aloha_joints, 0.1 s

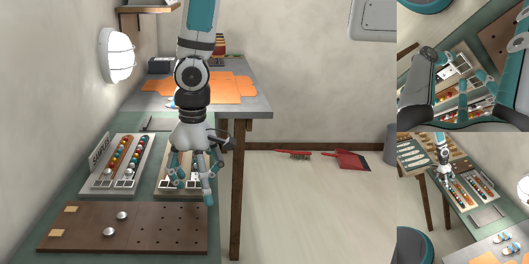R joints -28 62 109 1 9 2, 446 204 28, 0 0 -100, 91 42 0, 52, tips 0 -34 147, 113 -37 129, 20 28 146, -20 27 146, -113 -36 129. Torso joints 867. Base. Camera 134 798 437, 41 -82 -40, -90 -44 -1
[-0.482, 1.088, 1.894, 0.015, 0.153, 0.039, 0.33, 0.000, -0.034, 0.147, 0.113, -0.037, 0.129, 0.020, 0.028, 0.146, -0.020, 0.027, 0.146, -0.113, -0.036, 0.129, 0.867, 0.000, 0.000, 0.000]

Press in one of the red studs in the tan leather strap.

[-0.476, 1.059, 1.910, 0.014, 0.167, 0.033, 0.33, 0.000, -0.034, 0.146, 0.113, -0.037, 0.129, 0.020, 0.028, 0.146, -0.020, 0.027, 0.146, -0.113, -0.036, 0.129, 0.867, 0.000, 0.000, 0.000]
